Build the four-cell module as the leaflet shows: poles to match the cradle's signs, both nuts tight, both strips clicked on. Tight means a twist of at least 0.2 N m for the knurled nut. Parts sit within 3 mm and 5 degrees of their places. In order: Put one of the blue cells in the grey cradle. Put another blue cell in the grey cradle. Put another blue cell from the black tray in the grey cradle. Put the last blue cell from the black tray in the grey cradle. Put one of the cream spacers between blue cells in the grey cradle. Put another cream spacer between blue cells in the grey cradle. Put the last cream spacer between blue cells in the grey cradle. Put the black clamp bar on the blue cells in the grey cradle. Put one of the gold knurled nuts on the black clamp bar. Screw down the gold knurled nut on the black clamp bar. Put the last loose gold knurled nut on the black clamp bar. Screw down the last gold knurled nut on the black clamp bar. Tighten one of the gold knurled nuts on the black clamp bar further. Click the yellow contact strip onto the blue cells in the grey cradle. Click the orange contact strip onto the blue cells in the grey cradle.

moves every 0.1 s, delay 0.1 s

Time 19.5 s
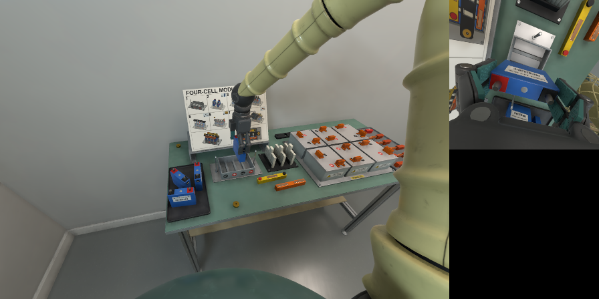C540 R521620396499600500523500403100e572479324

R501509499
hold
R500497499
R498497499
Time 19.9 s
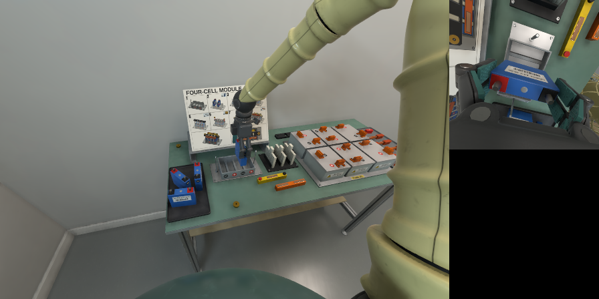C540 R522624396500600500521500402100e570481326

hold
hold
hold
hold
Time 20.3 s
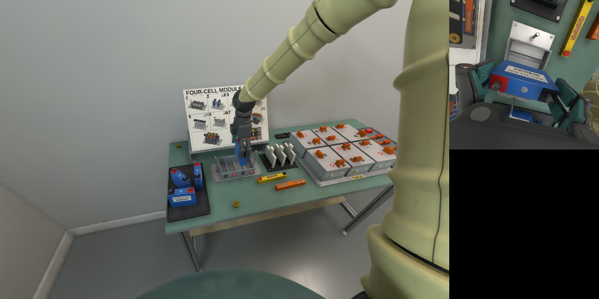C540 R521624396500600500521500402100e570480326

hold
R499505500
R499513501500501500500
R500515501e497508510
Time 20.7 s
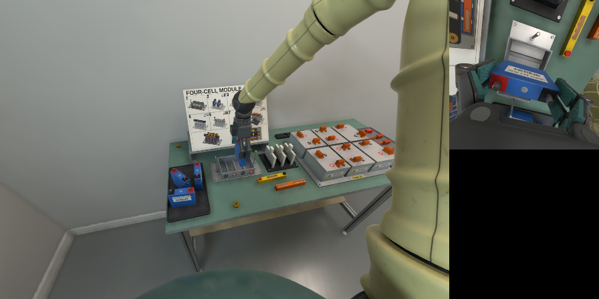C540 R521626396500600500521500402100e569481327

R500515500e498508509
R500519499e494509511
R499524499e492512513
R499521500
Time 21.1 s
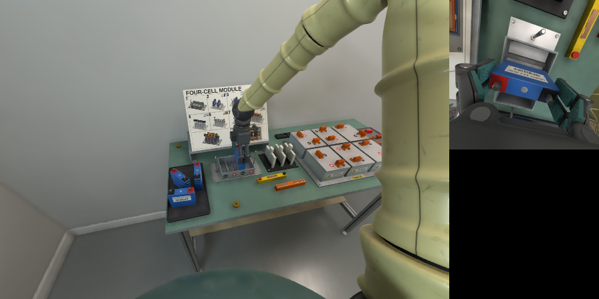C540 R521635396500600500521500402100e567485332

R500514500
R500505499
R499500499
hold
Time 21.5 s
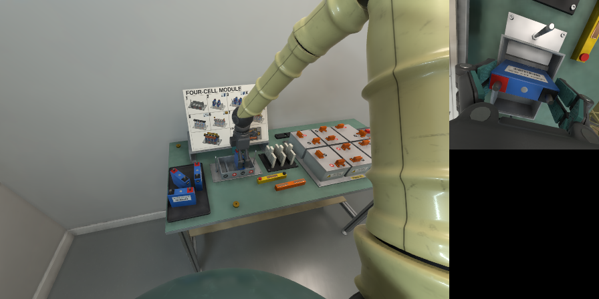C540 R521641396500600501521500402100e564488335

hold
R499500500500500501514
hold
hold
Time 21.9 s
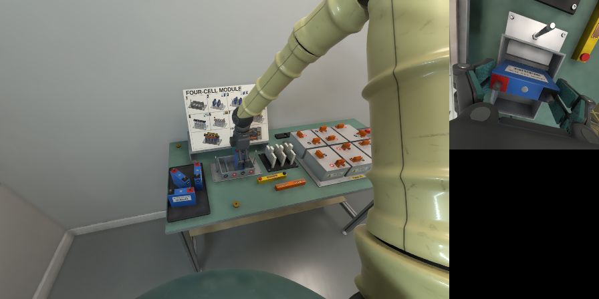C540 R521641396500600501521501402109e564488335

hold
R500495499
R501486499
R497476498
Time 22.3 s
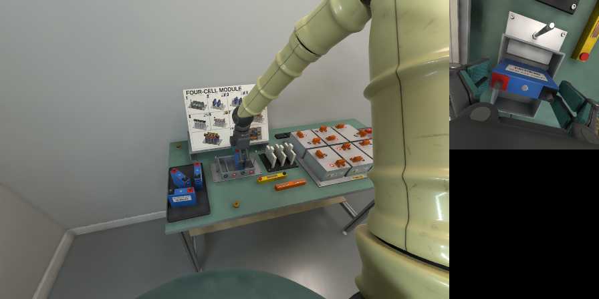C540 R521639396499600501521501402112e565488335

R488467494500501499500e501483482
R474470488
R459480481500502500500
R450490477499503500500e466490490
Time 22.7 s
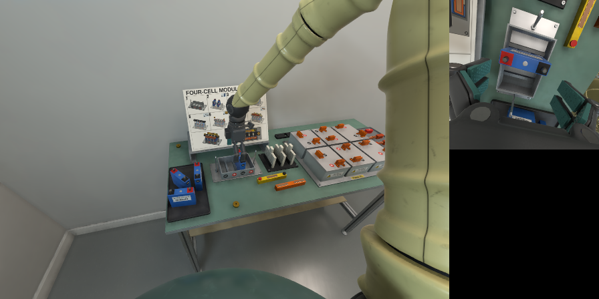C540 R513627393500600501520501402112e564481328

R447492476e464493491
R448491476500502500500e464493489
R448491475500502500500e465494488
R451494477500502500500e467497490
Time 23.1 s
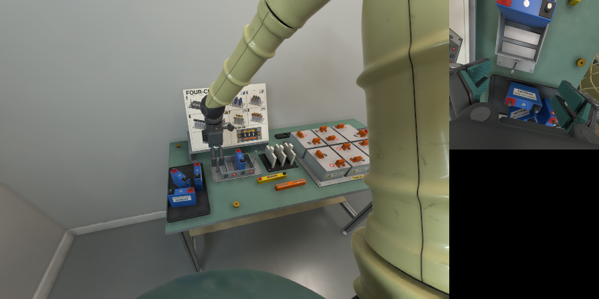C540 R490623382501600501516501401112e548477323

R455500480499502501500
R467506485
R483513492
R494513497
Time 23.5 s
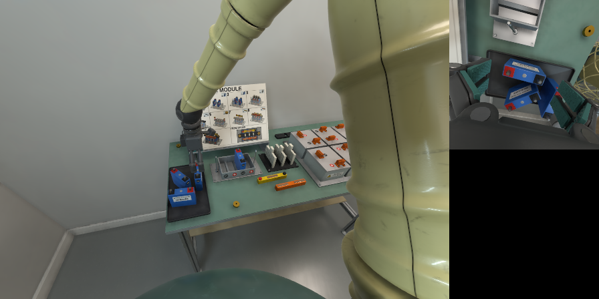C540 R473623374500600500514500401112e534477319

hold
hold
hold
hold
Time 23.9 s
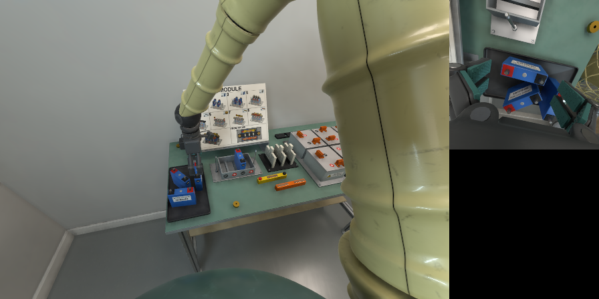C540 R472626374500600500514500401112e532478321

hold
hold
R501500500
R502500500
R501500500500501500500
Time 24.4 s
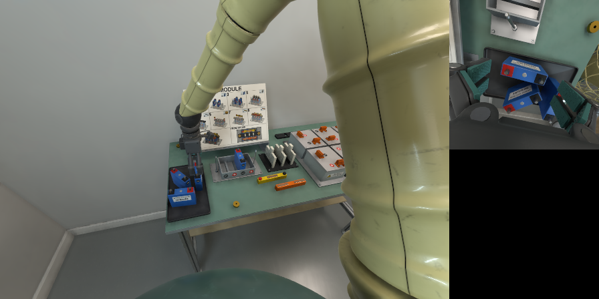C540 R472626374500600500514500401112e532478321

R500500500
hold
R500502500
R499509499501499500500
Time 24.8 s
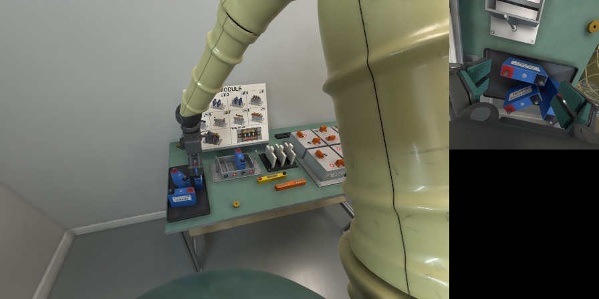C540 R473626374500600500513500401112e532478321

R498517498502498501500
R499525499e491511512
R500529500e490515515
R500525500
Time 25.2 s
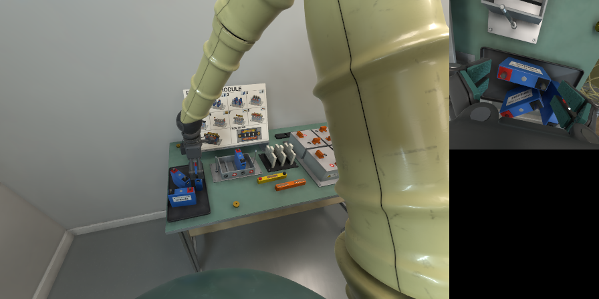C540 R472633374499600501515502401112e529481324

R499517499
R499507499
hold
hold
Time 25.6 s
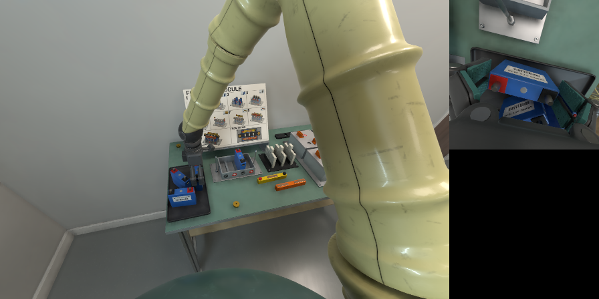C540 R472641374499600501515502401112e525485327

R501500500500500500476
hold
hold
hold
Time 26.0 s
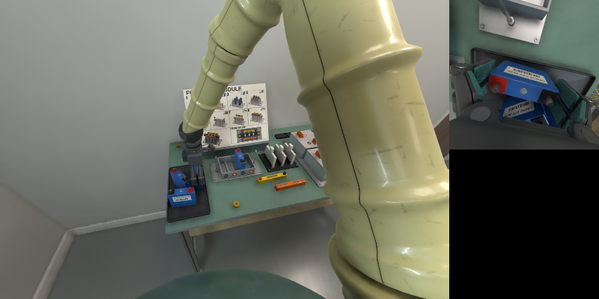C540 R472641374499600502515502401100e525485327

R500498500
R500490500
R500478500
R500463500e518482486
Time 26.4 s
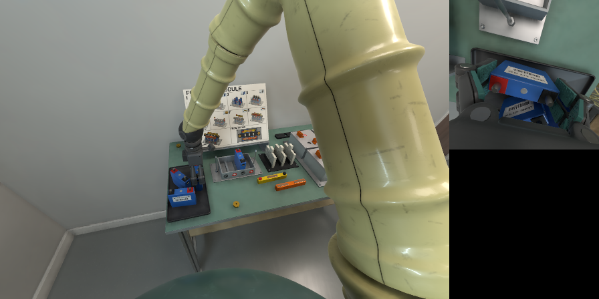C540 R473640373499600501515501401100e526484326

R501451501e524478482
R508446506500499500500e531478481
R517447511e537481483
R530457520499498500500e541488491
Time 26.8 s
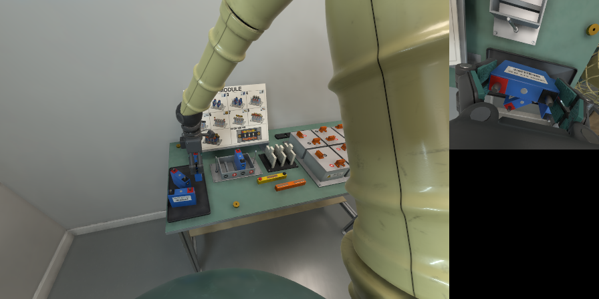C540 R474622375499600502515502401100e536476319

R541472527499497499500e542497501
R546492531499497499500
R546509530499497499500
R534527522e515516521
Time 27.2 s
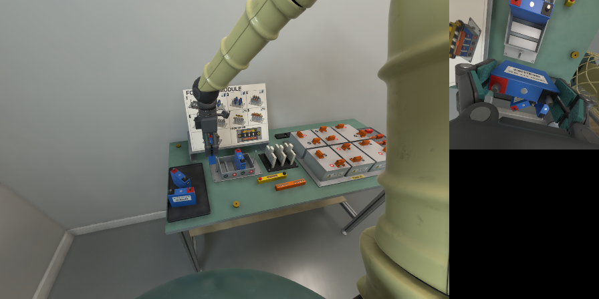C540 R490609385499600500519500402100e553473318

R519537512e502518523
R509533506
R503522502501499500500
R501510499
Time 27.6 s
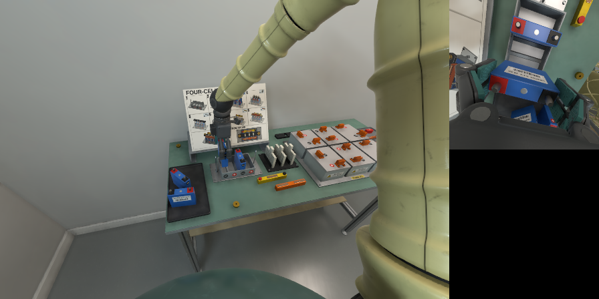C540 R501623392500600499521499402100e556480327

R500502498
hold
R498498499
hold
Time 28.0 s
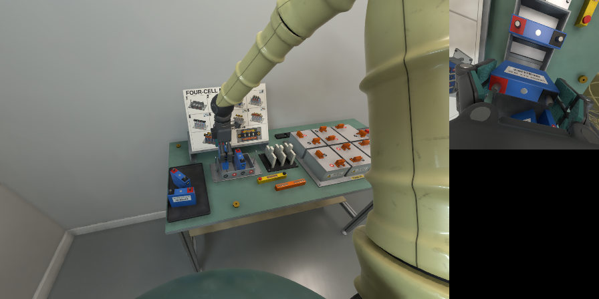C540 R501626392500600500521500402100e555481328

hold
hold
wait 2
R500501499501501501500
R500505499
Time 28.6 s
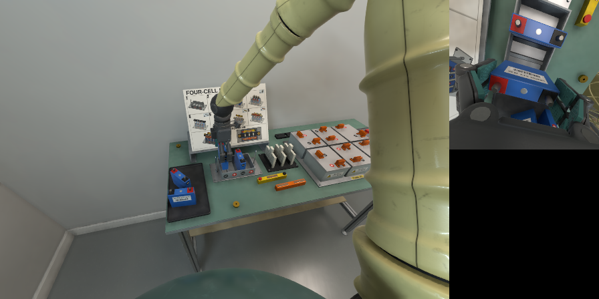C540 R501626392500600500521500402100e555481328

R500509499
R500513500
R500520500e495511511
R500525499e494513514
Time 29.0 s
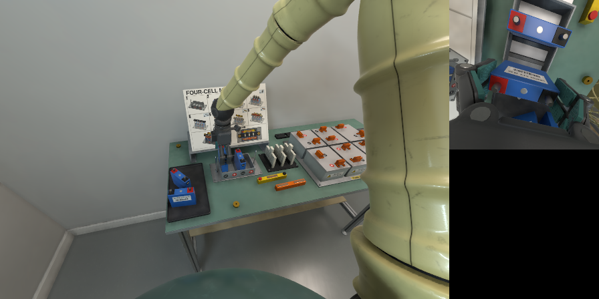C540 R501631392499600501521501402100e553483330

R499522499
R499514499
R499505499
hold
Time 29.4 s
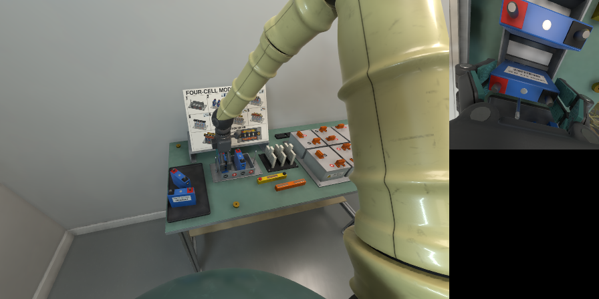C540 R501641392499600501521501402100e550488335

hold
R499500500500500501514
hold
hold
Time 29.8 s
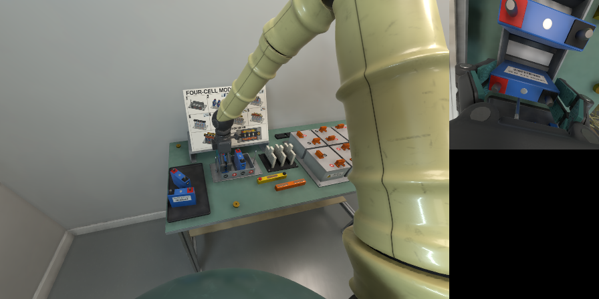C540 R501641392499600501521501402100e550488336

hold
R500498499
R501490499
R500480498
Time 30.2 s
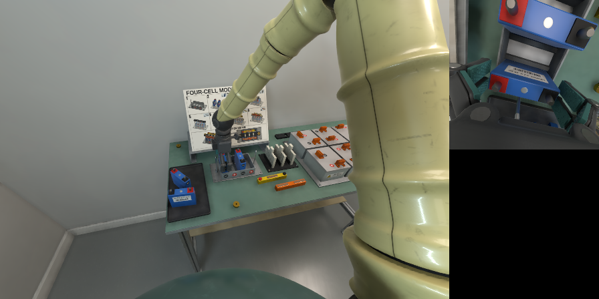C540 R501641392498600501521501402112e551488335

R494471492500494500500
R486467485500485499500e512485484
R476476474500475499500
R469488466499468500500
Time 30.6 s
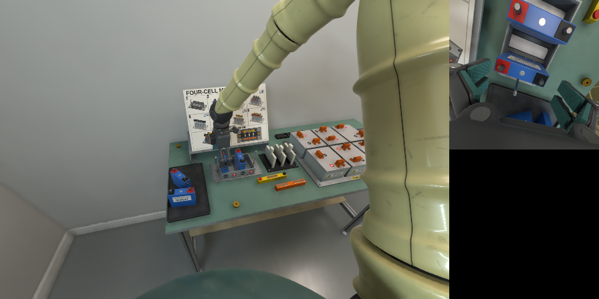C540 R498629388499600501531502405112e555482329

R466493463499465500500e501499499
R466493462499464499500e500501501
R466493462499464499500e498502502
R466494462499465500500e497503503
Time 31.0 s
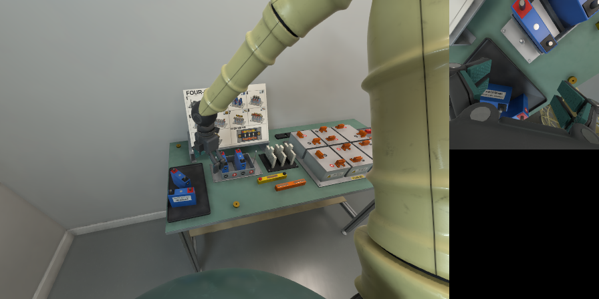C540 R484625373499600501574501433112e555481327

R466494462499465500500e496504504
R466495463499465500500e493506506
R467498465499466500500e490507508
R471502468499469500500e487509509
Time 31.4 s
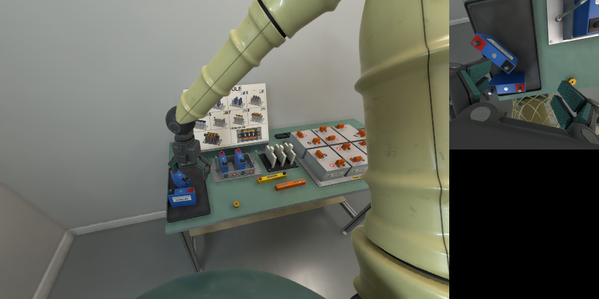C540 R469622356500600500598500481112e552482329

R481509479499480500500e488509509
R492515490500492501500e490509508
R498511498500498501500e495505505
hold
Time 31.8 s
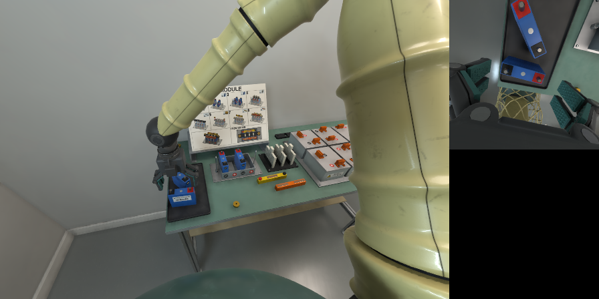C540 R460625347500600500599500513112e546485332

R500500500
hold
R500500500
hold
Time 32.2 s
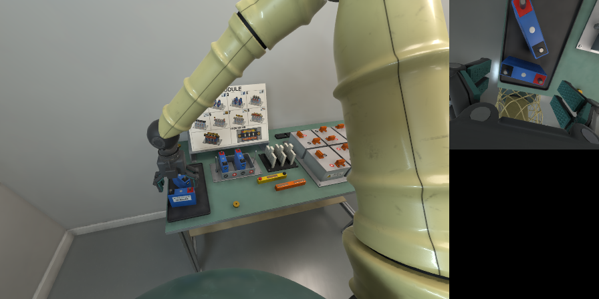C540 R460626347500600500599500513112e545485332

hold
R500500501
hold
hold
hold
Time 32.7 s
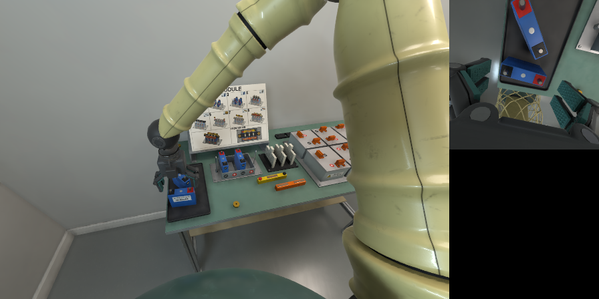C540 R460626347500600500599500513112e546486332

R500508498
R499518498499500501500
R499526499
R500529500e484512509
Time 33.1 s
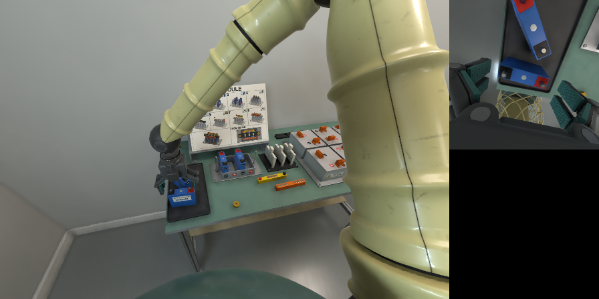C540 R460632347499600499599501513112e544487334

R500524499e486510508
R500516499e490507505
R500508499
hold
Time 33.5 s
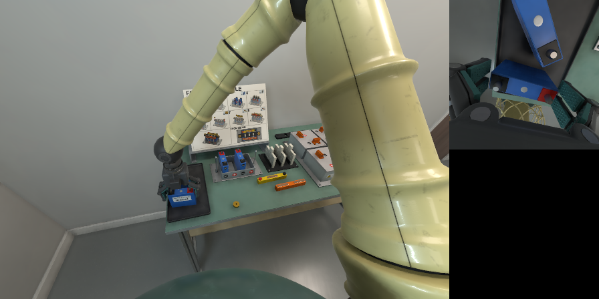C540 R460641346499600499599501513112e538492337

hold
hold
R500500500500501500476
hold
hold
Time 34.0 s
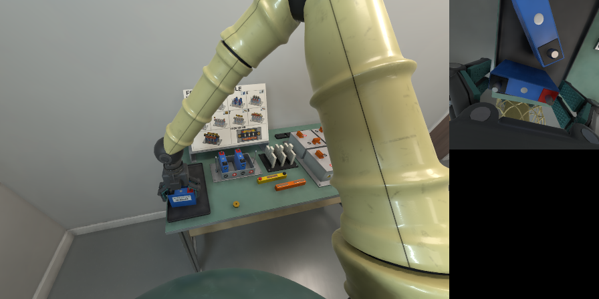C540 R460641346499600499599501513112e537492337

hold
R500498500
R500490500
R500479500
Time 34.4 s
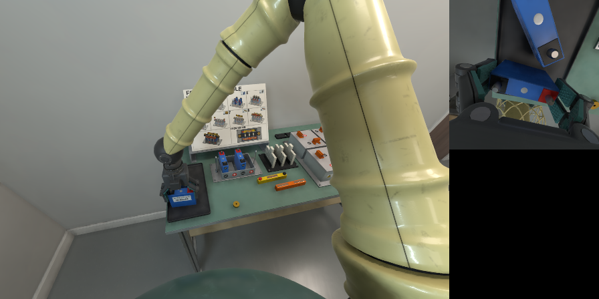C540 R460641346499600499599501512100e537492337

R500465500e523487491
R501453501500501500500e530484488
R508448508500506500500e534481484
R515449515500513500500e536480481
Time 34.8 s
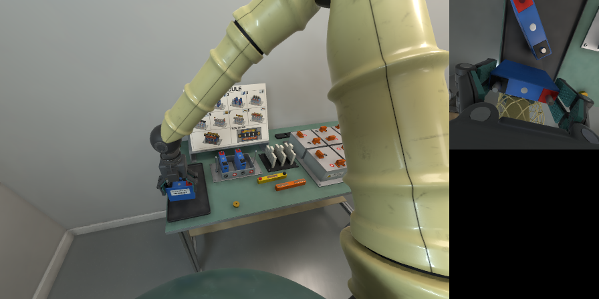C540 R460628346499600499599501512100e546486333

R525459524500522500500e534483481
R534471533501529500500e530485482
R539484538501533500500e524489485
R541491539500534499500e517492488
